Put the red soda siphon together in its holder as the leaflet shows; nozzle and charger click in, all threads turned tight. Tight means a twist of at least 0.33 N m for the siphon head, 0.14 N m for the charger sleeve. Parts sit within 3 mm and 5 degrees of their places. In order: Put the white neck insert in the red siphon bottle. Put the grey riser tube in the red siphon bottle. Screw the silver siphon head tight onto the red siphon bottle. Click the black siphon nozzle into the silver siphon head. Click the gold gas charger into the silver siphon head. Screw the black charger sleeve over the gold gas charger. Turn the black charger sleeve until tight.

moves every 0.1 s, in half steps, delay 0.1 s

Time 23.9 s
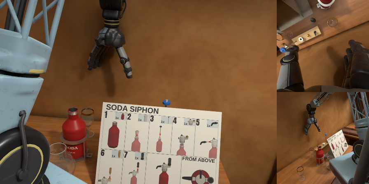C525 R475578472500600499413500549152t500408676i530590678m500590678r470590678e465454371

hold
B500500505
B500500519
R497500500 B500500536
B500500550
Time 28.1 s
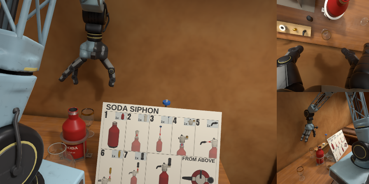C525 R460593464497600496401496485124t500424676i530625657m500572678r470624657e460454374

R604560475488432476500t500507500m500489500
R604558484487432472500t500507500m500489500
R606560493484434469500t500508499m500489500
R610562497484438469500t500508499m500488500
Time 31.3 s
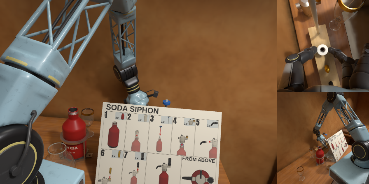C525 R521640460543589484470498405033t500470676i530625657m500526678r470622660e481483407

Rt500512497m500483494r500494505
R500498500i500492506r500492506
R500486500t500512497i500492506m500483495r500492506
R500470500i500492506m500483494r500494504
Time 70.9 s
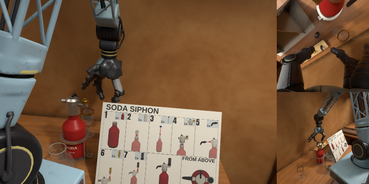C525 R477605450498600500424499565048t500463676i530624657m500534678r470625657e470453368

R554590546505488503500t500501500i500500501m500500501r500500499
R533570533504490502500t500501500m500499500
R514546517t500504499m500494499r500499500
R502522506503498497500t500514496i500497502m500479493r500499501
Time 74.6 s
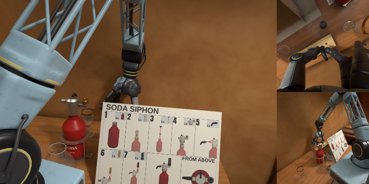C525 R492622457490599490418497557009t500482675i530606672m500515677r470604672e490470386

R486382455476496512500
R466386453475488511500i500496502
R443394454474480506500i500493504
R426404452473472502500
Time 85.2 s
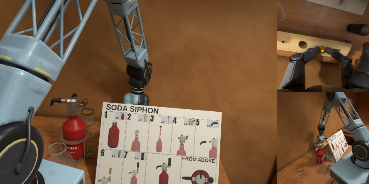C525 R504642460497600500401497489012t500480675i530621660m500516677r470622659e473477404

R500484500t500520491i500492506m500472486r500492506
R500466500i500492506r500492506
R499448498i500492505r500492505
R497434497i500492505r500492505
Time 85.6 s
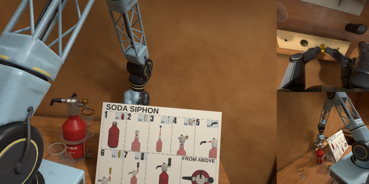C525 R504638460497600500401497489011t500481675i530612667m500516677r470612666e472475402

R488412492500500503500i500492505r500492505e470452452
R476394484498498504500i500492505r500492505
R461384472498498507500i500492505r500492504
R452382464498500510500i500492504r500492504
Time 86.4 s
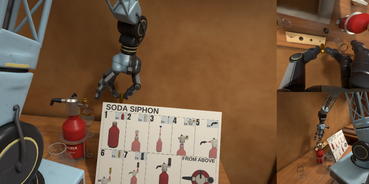C525 R485592447490599500401490489011t500481675i530596676m500516677r470595676e456449365

R415418433499500498500
R414428428499500496500
R412442425499500493500
R416454427498500491500
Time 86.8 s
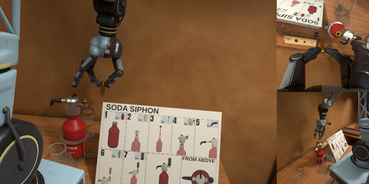C525 R467576432493600500401493489011t500481675i530596676m500516677r470595676e445442340

R434476443498498491500
R459494464
R482504484
hold
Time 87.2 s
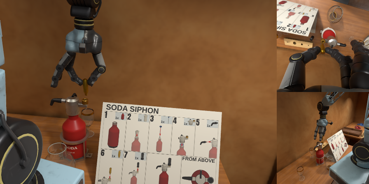C525 R458573424498600500401498488011t500481675i530596676m500516677r470595676e441441328

hold
Ri500499500
hold
hold
R500502500
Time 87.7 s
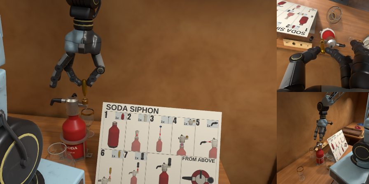C525 R458574424497600500401497488011t500481675i530595676m500516677r470595676e441441328

R502506499
R503510497500500503500
R503512497498500504500
R503512500
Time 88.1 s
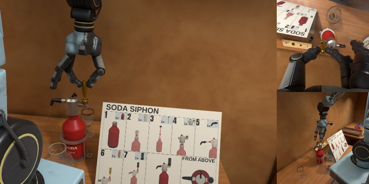C525 R458575423496600499401496488011t500481675i530595676m500516677r470595676e441441329

R503510500
R502510499
R500510500
R500512500
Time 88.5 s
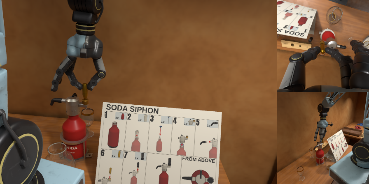C525 R458577423495600499401495488011t500481675i530595676m500516677r470595676e442441332

R500512500
R500514497
R499516498
R500516500498500501500
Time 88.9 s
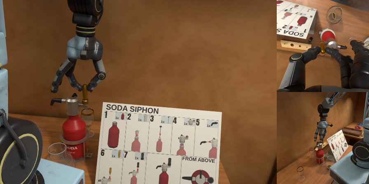C525 R458579423495600499401495488011t500482675i530595676m500516677r470595676e442441332

R500512500
R500500500500500500500
hold
hold
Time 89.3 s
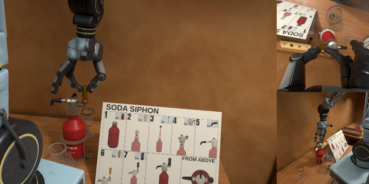C525 R458579423495600499401495488011t500482675i530595676m500516677r470595676e442441333

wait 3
Rt500513495m500479491
R502500499t500504499m500494498
Rt500499500m500500501
R500500500m500501500
R500500500t500499500
R500496500m500500499
R502482499t500497499i500502499m500503499r500502499
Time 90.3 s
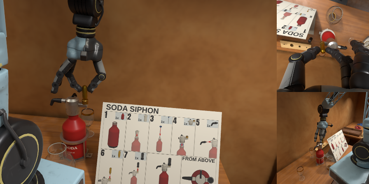C525 R458579423495600499401495488015t500480675i530595676m500518678r470595676e442441333

R502468496500498500500t500492500i500512494m500508500r500512494
R502464483500488497500t500491500i500517491m500509500r500520489
R500470469499476496500t500497501i500517490m500503501
R498478454495458491500t500496501i500516489m500503501r500514490
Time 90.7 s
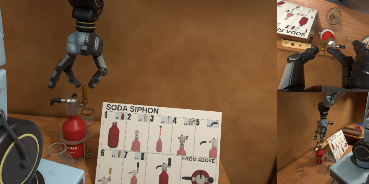C525 R458574422496600499401495485027t500474675i530604671m500525677r470605671e441441328

R501484455494440487500t500494501i500513490m500505501r500512491
R507480484490430485500i500510492
R515472524484426484500i500506495m500504500r500506495
R522468570480428483500
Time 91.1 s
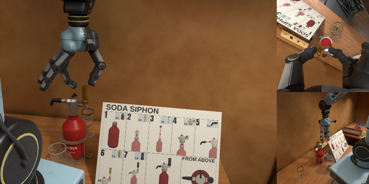C525 R459569414505600495415502448037t500469676i530621660m500530678r470622659e439441319

R528468602481430480500
R530474623482434479500r500501499
R532484632483440480500
R535502635486446480500
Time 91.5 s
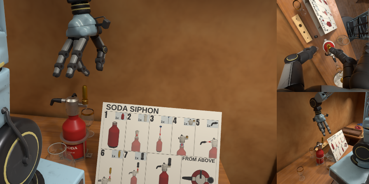C525 R465562433522597488452500412041t500467676i530624657m500531678r470624657e441442338

R538522630490452482500
R538556611493460488500
R536590584496466493500
R532618541499478498500
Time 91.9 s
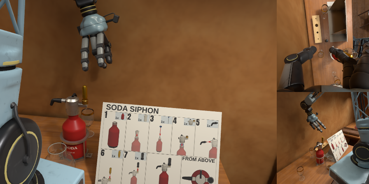C525 R473567459536593489485494401041t500467676i530624657m500531678r470624657e444448364

R525630502502488506500
R518634472505496509500
R513632453506500510500
R507628440506502513500
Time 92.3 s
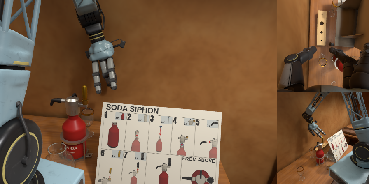C525 R478593462534594492496493400041t500467676i530624657m500531678r470624657e448454378

R506622432506502516500
R505612431507504515500
R502598433506504513500
R499572449505500509500
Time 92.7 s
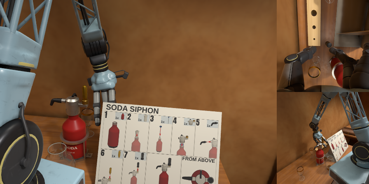C525 R480619448525597495495497400041t500467676i530624657m500531678r470624657e453458384

R502546467502498506500e522510513
R500520484e519506505
hold
hold
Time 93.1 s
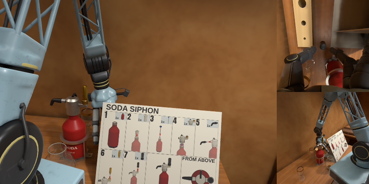C525 R480630440521598497495498400041t500467676i530624657m500531678r470624657e457460387

R498500501
hold
hold
hold
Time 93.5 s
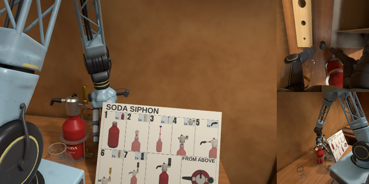C525 R479630441521598497495498400041t500467676i530624657m500531678r470624657e457460387

R502512499
R503526497500498500500
R502540499
R502546499t500502500m500498500
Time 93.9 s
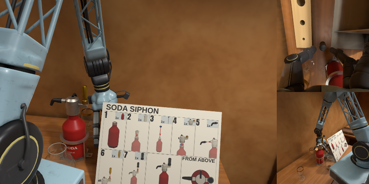C525 R480633440521598497496498400041t500467676i530624657m500531678r470624657e457461389

R502542499t500505500m500494500
R500530497
R500516497t500505500m500494500
Rt500505500m500494500
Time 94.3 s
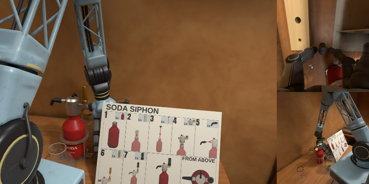C525 R480641440521598497496498400032t500471676i530624657m500526678r470624657e457466397

Rt500505500m500494500
Rt500505500m500494500
Rt500501500m500498500
Rt500506498i500498502m500489496r500498503
Rt500513495i500494505m500480491r500495505
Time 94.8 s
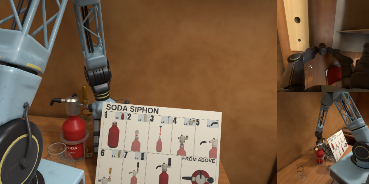C525 R480641440521598497496498400024t500474676i530624657m500522679r470624657e457467397

Rt500518493i500493506m500473488r500493506
R500496500i500492506m500475489r500492506
R500484500i500492506m500474489r500492506
R500464503i500492506r500492506
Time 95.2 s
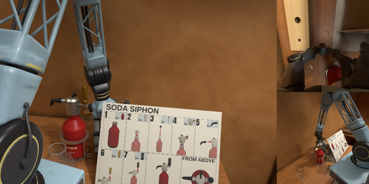C525 R480641440521598497496498400021t500476675i530616664m500520678r470616664e457467397

R500434516500504500500i500492505r500492505
R498410533501510502500i500492505r500492505
R496398555501518502500i500492505r500492505e499466446
R493396573500524503500i500492505r500492505e493478464
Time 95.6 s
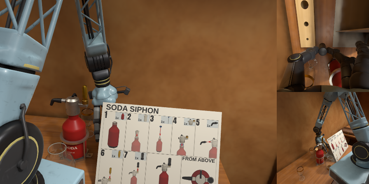C525 R480623446520598497489499401021t500476675i530606671m500520678r470606671e458459385

R490394584500526503500i500492504r500492505
R487390581498526504500
R480384561495522504500i500495502r500497501
R474380537495516504500i500496502r500499500
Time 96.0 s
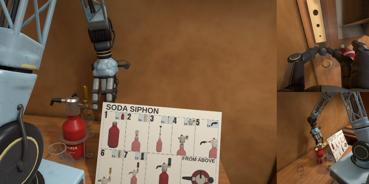C525 R477600462517598492471498404021t500476675i530598675m500520678r470598675e456456380

R469378500495508504500
R465380464494502502500r500498501
R462392435496498501500
R459404417497494500500
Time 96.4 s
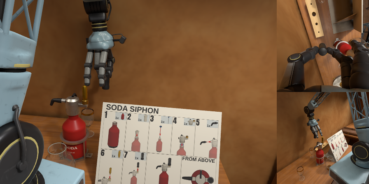C525 R470578459515598490468495405021t500476675i530595676m500520678r470597675e453451370

R462420404499490498500
R462432399500490497500
R464450397500490497500
R464464397502490496500
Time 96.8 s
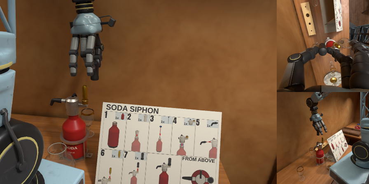C525 R461561436518598492476497403021t500476675i530595676m500520678r470596676e442442338

R472482417502492496500
R481498443500496497500
R491506474
R497504490498498501500
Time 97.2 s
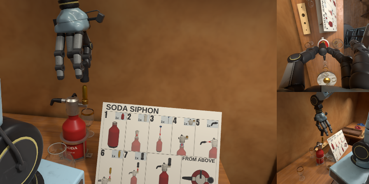C525 R457559424521598495479499402021t500476675i530595676m500520678r470596676e437441324

hold
hold
hold
R501514502497500500500
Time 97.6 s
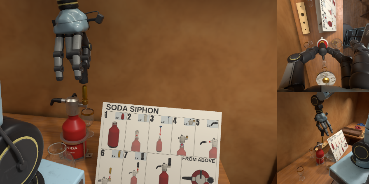C525 R457559423520598495480499402021t500476675i530595676m500520678r470596676e437441322

R503528500494500499500
R501544502
R500554500
R500558497
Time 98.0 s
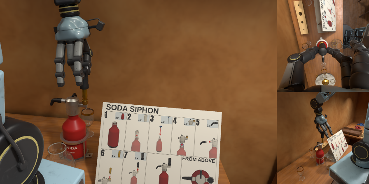C525 R457566423520598492480496402021t500476675i530594676m500520678r470596676e438441327

R502554499
R500538500
R500522500
R500512500
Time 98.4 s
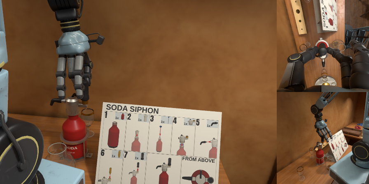C525 R457576423520598492480496402021t500476675i530594676m500520678r470596676e440442334

R500508500
hold
hold
R500502500500522500500
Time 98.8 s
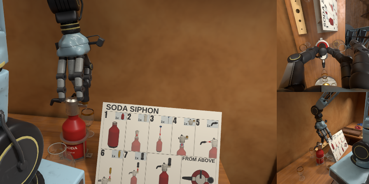C525 R458577423520598492480496402021t500476675i530594676m500520678r470596676e440442335

R500502500500544500500
R501502502498564501500
R501502502498576501500
R503502503500584500500
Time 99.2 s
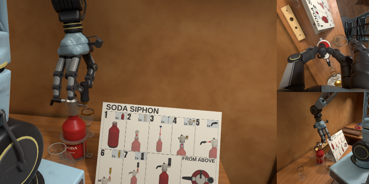C525 R458577423517598486448496415021t500476675i530594676m500520678r470596676e442442338

R503502500500584500500
R503502500500584503500
R503502500500584503500
R503502500498584501500
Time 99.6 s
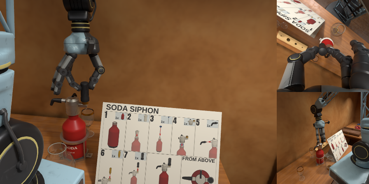C525 R458577423505598479408496460021t500476675i530594676m500520678r470596676e444443343

R503502500498584501500
R504502499501584502500
R503502497501584502500
R503502497501586502500
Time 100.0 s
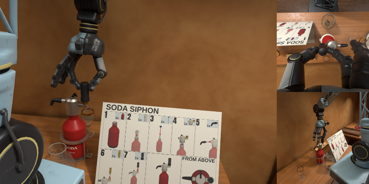C525 R458577423492598480402496520021t500476675i530594676m500520678r470596676e446443344

R504502499500586503500
R503500497500584503500
R503502497500584500500
R502502496500584500500
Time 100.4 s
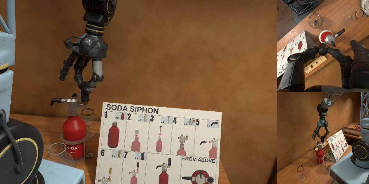C525 R458577423482598488432496573021t500476675i530594676m500520678r470596676e446443341

R502500496501582502500
R502500496501582502500
R502500496501584502500
R499502496501584502500
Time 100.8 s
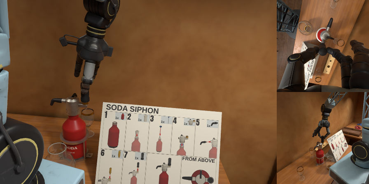C525 R458577423479598501486496599021t500476675i530594676m500520678r470596676e444442335

R500500497501582502500
R500500497501580502500
R499502496500578500500
R497500497500576500500
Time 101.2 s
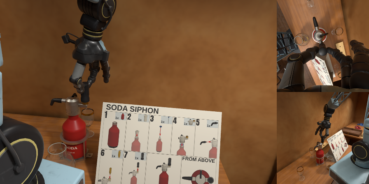C525 R458577423482598513545496589021t500476675i530594676m500520678r470596676e441441326

R497500497500572500500
R497500500501568502500
R497500500501566502500
R499500498500564500500
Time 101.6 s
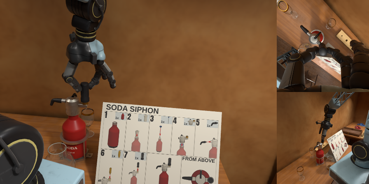C525 R458577423491598520584497555021t500476675i530594676m500520678r470596676e437441320

R497500497500562500500
R496500498500560500500
R497500500500560500500
R498500501500558500500
